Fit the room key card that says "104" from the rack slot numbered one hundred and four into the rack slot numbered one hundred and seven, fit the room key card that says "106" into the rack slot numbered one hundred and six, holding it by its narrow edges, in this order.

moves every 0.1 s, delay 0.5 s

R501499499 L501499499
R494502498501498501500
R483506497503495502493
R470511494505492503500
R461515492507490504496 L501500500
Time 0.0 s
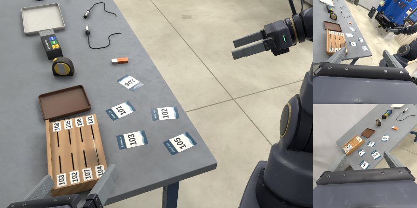C543 R550616424411544509525532591110e582532370 L471608324526533591591459488110e513545241

R456517489507489504500
R454519488507489504495
R455520486507490504500
R455521484507490504496
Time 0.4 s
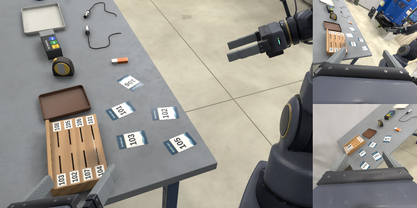C543 R543618422409542505519529594103e583533373 L471608324526533591591459489110e514544241

R456521482507491504500
R456522481506491504495
R458523480505492503500
R458523478505493503496
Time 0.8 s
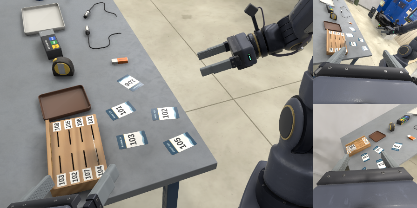C543 R524626418407537494502520598094e585536385 L471608324526533591591459489110e513545241

R459524476505493503500e483529541
R461524476504494503495e479532539
R462524475504495502500e473533535
R462525473504495502496
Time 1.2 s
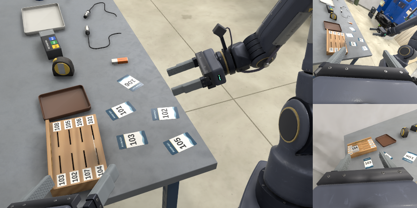C543 R506636410407533485488512599085e583543402 L471608324526533591591459489110e514545241

R463525472503496502500
R466525472502497501500
R471522474502497501500
R477518479502498501500
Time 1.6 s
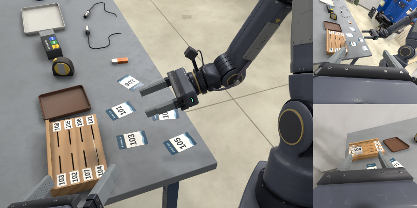C543 R489646400407530478479505598076e574556418 L471608324526533591591459489110e514545241

R486512486
R495504494501500500497
R500500498
hold
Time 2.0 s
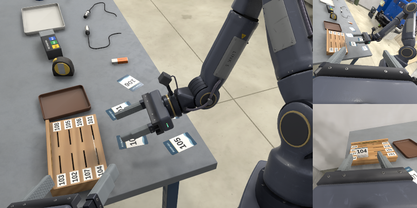C543 R474656389408529474473501596072e558570426 L471608324526533591591459489110e514544241

hold
hold
hold
hold
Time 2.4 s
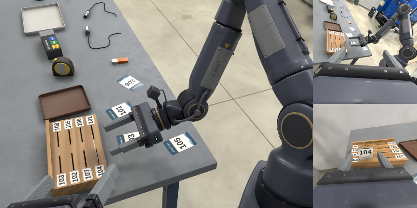C543 R470660386408529474473500596072e553574427 L471608324526533591591459489110e514544241

hold
hold
R501498500
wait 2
R500500499
R495501497
R489503496500500500496
R483505494
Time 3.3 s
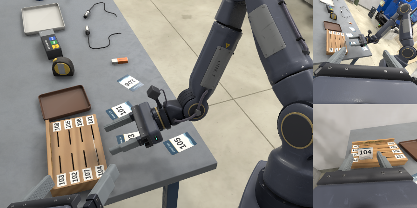C543 R470659386408529474473500596069e553574427 L471608324526533591591459489110e514544241

R479506494500500500495
R481505494
R486504495500500500494
R493502497
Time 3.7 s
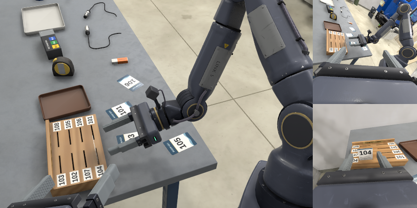C543 R468660385408529474473500596069e551575427 L471608324526533591591459489110e514544241

R498501499500500500494
hold
R500500500500500500494
hold
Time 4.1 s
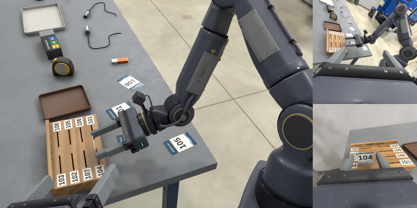C543 R460662383408529474473500596058e545579426 L471608324526533591591459489110e514544241

hold
R501494500
R501487499
R501480499
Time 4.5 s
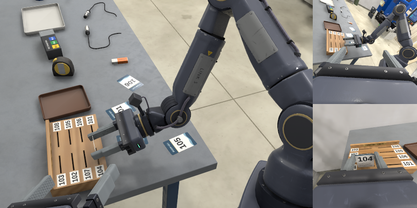C543 R459663383408529474472500596053e544579426 L471608324526533591591459489110e514544241

R500477499
R496477498
R491480496e504489494
R486487495500500501500
R485496495
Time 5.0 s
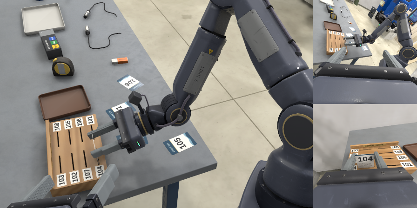C543 R459660383408529474473500596053e546575425 L471608324526533591591459489110e514544241

R489502496500500501500
R494504498
R499504499
R500501500
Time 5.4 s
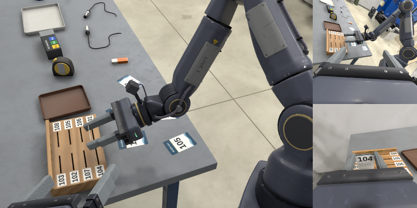C543 R457651382408529474473500596053e548570422 L471608324526533591591459488110e514544241

hold
hold
R501502500500500501500
R501506500499500501500
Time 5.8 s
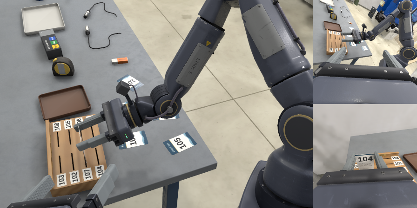C543 R452652381408528474472500596053e544572422 L471608324526533591591459489110e514544241

R500507500499500501500
R500505499
R501505499
R501505499
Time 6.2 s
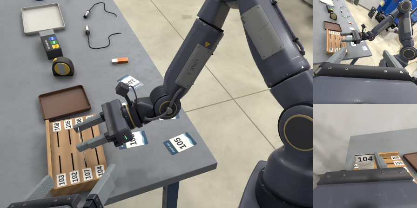C543 R452652381408528474472500596053e544573422 L471608324526533591591459489110e514544241

R501503500
hold
hold
hold
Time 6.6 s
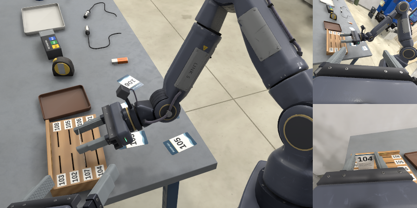C543 R452655381407527473472500596053e543576423 L471608324526533591591459489110e514544241

R501503499
R501506499
R501509500
R501511500
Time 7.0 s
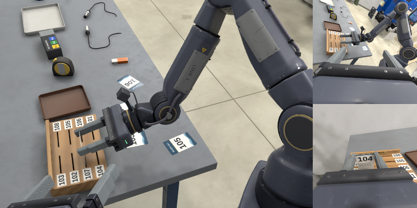C543 R452657381407527473472500596053e542577424 L471608324526533591591459489110e514544241

R501510500
R501508499
hold
hold
hold
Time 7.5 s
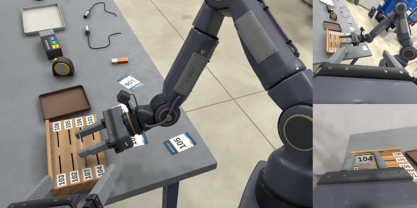C543 R452660381407527473472500596053e541580424 L471608324526533591591459489110e514544241

hold
R500499499500500500517
hold
hold
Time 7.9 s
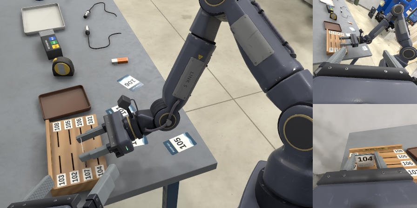C543 R452663381407527473472500596053e540582425 L471608324526533591591459489110e514544241

hold
hold
hold
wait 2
R508493502
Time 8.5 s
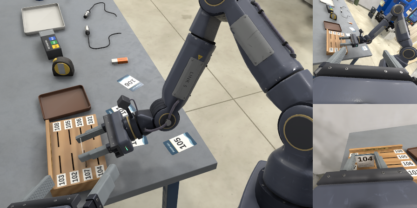C543 R452663381407527473472500596062e540582425 L471608324526533591591459489110e514544241

R515486504
R522478507
R525476510500502499500
R524480520500505498500
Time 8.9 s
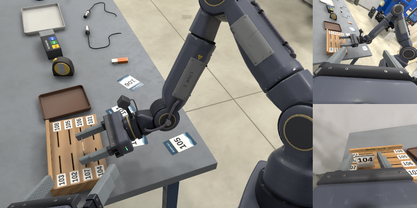C543 R452663381407527473472500596070e540582425 L471608324526533591591459489110e514544241

R520486530499508496500
R515494541499512494500e524482496
R512500548499516493500
R511504551499518493500
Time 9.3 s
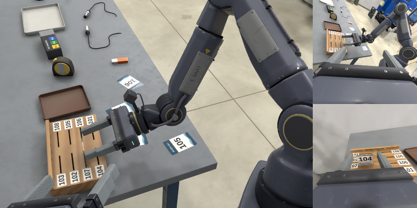C543 R458656383407527474473500596070e548573424 L471608324526533591591459488110e514544241

R511505553499518493500
R511506552499518493500
R512507553499518494500
R512509553499519494500
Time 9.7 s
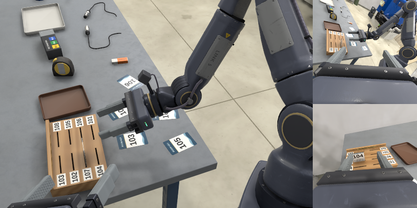C543 R466652397407533486486503599070e558565422 L471608324526533591591459488110e514544241

R512511553499519495500e498501500
R512513553500519495500e495504502
R513514550500518495500e492506502
R512513547500518496500e487506501
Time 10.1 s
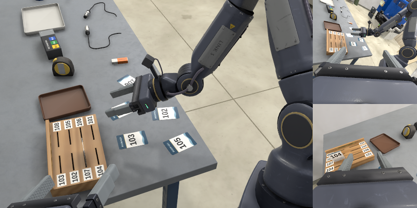C543 R470655419410542510513505599070e561561420 L471608324526533591591459489110e514544241

R511514541500516497500e473503492
R510515539501515497500e454501480
R509516537501514498500e440504471
R509515534501513498500e435511466
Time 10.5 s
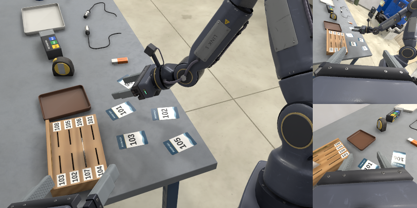C543 R475660441419549532539504592070e559562420 L471608324526533591591459489110e514544241

R507514526501510499500e443516469
R504511517501507499500e457518476
R503507508e475512486
R501501502501502500500e489505494
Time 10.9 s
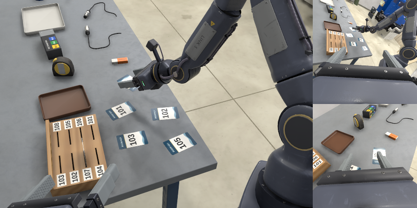C543 R479666459431553549559502581070e543564414 L471608324526533591591459489110e514545241

Re497502498
R501500499
hold
hold
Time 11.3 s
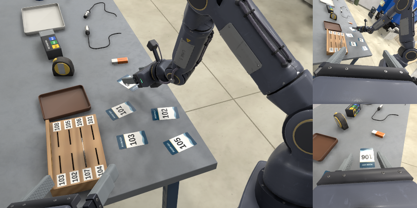C543 R482672469438553558569500573070e526569405 L471608324526533591591459489110e514544241

R499501501
R495506504500500500496
R492511508e489515502
R490513510e486518500
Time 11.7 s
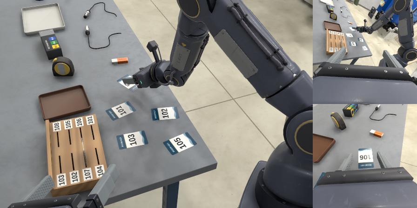C543 R482673469439553559569500572070e525570404 L471608324526533591591459489110e514545241

R491513509e486519499
R494511506e488516499
R496508503e490512498
R499505501e492509497
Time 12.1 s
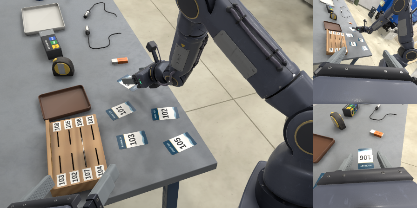C543 R480674471439553559569500572070e523573405 L471608324526533591591459489110e514544241

R501502500
R501500499
hold
hold
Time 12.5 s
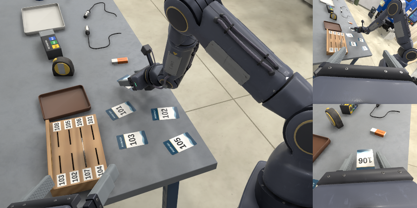C543 R477680474439553559569500572066e518579404 L471608324526533591591459488110e514544241

R501500499500500500496
hold
hold
R501500499500500500496
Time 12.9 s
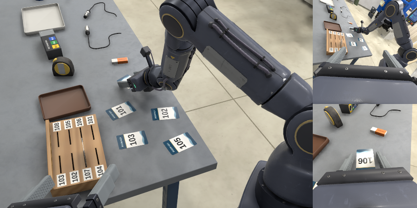C543 R476681475439553559569500572066e517580404 L471608324526533591591459489110e514544241

hold
R500500499500500499496
hold
R501500500499500500496
hold
R501500500500500500500
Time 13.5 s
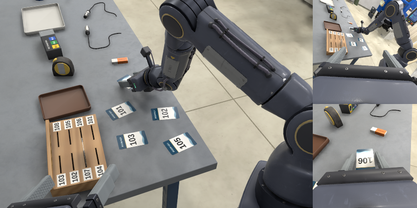C543 R476681474439552559569500572059e517580404 L471608324526533591591459489110e514544241

R500500499500500500496
hold
hold
R503500499500497500500
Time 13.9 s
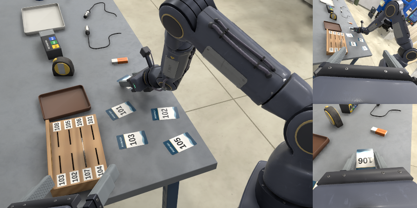C543 R476681474439553559569500572053e518580404 L471608324526533591591459489110e514544241

R506500500500493500500
R510500501500488500500
R513500502500484500500
R515500502500482500500
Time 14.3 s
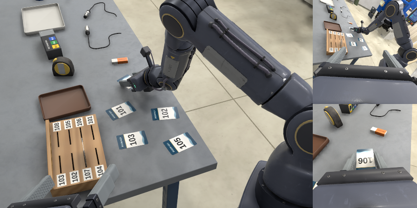C543 R476681474439553559569500572053e517580404 L471608324526533591591459489110e514544241

R516500502500480500500
R517500501500480499500
R518500502500480499500
R518500502500480499500
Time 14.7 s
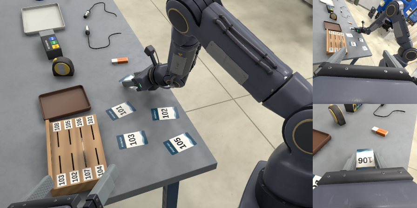C543 R480681475431552549558500582053e523580411 L471608324526533591591459488110e514544241

R518500502500480500500
R518500502500480500500
R518500502500481500500
R518500502500481500500e508521513
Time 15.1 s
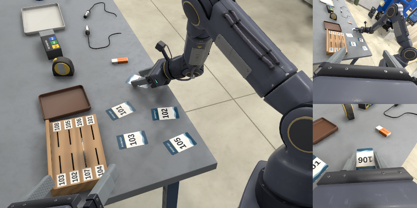C543 R486681476420553528533500594053e531582419 L471608324526533591591459489110e514544241

R518500502500480499500
R517500502500480499500
R518500502500481500500
R517500502500483500500
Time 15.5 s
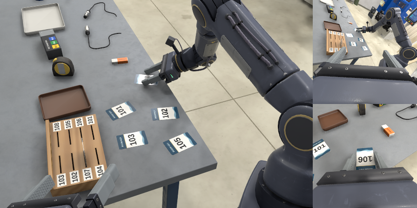C543 R493681477415552505506500600053e537588426 L471608324526533591591459489110e514544241

R514500501500486500500
R508500500500491500500
R504500500
hold
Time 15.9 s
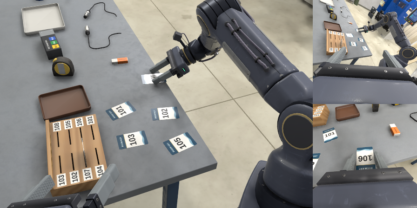C543 R500681478417553481478500598053e541597431 L471608324526533591591459489110e514544241

hold
R500500498500500500510
hold
hold
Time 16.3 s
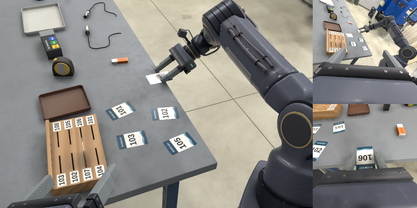C543 R504681479420553470465500594053e545603434 L471608324526533591591459489110e514544241

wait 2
R502500501
R505500502
R510499504
R514499505500500501500
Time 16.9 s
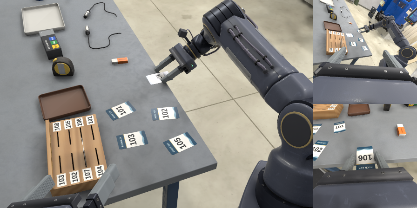C543 R504681479420552470465500594063e545603434 L471608324526533591591459489110e514544241

R514500505499501503500
R510501503498501507500 L501499499
R507501501496500510500
R505502500495500513500
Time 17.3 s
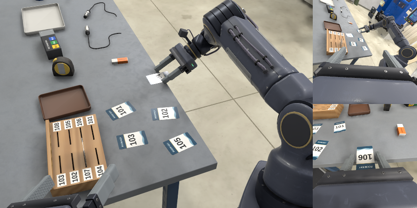C543 R505681479420552470464500593063e546603435 L471608324526533591591459489110e514544241

R503502500496500512500
R502501500497500509494
R501500499498500506500
R501500499499500504500
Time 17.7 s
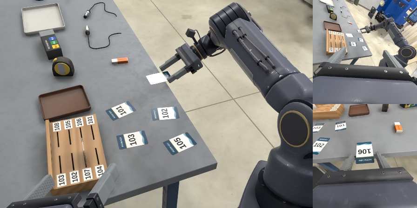C543 R510681481416544469465500594063e551608438 L471608324526533591591459488110e514544241

hold
R501499499500500501500
R501499499500500501494
R501499499
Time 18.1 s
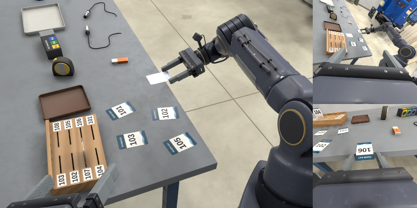C543 R511683482411531466465500594063e557616439 L471608324526533591591459489110e514544241

R501499499500500500494
hold
hold
hold
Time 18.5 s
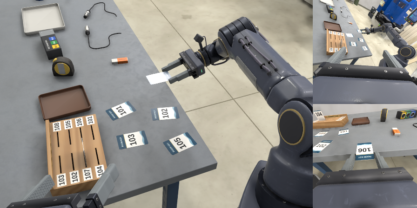C543 R511683481410529466465500594053e557618440 L471608324526533591591459489110e514545241

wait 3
R500490498
R500481498
R498473496504499500500e489474496
R495470492508497500500
R488472484516494500500
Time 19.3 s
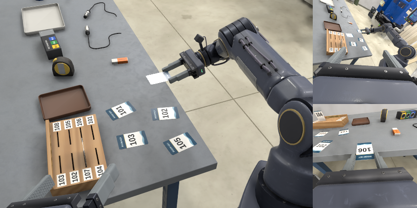C543 R511683481410529466465500594053e557618440 L471608324526533591591459489110e514545241

R483476477523492501500
R479480473528489501500
R478482471530487501500
R478484470530486500500e475461473
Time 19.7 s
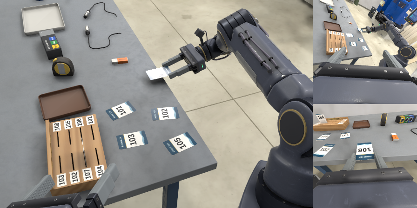C543 R510674480411531467463495593053e554607438 L471608324526533591591459489110e514545241

R478484470531485500500e477462470
R477484470530484500500e481464469
R478485470529483500500e485466469
R478486471528482500500
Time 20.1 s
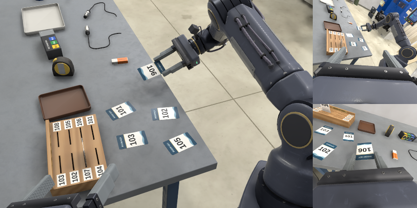C543 R501665470415542468452462579053e544589430 L471608324526533591591459489110e514545241

R478487470529481500500
R478488471527481499500
R478488471526480498500
R478489470526478498500
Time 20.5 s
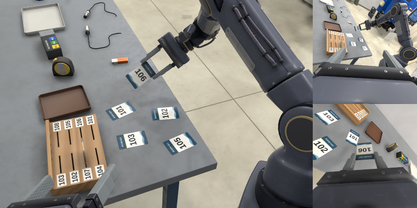C543 R492659458422555471438435543053e536574418 L471608324526533591591459488110e514544241

R478490470526477498500e493481468
R479491471524477498500e493485469
R478492470524476498500e493487470
R478493471523475497500
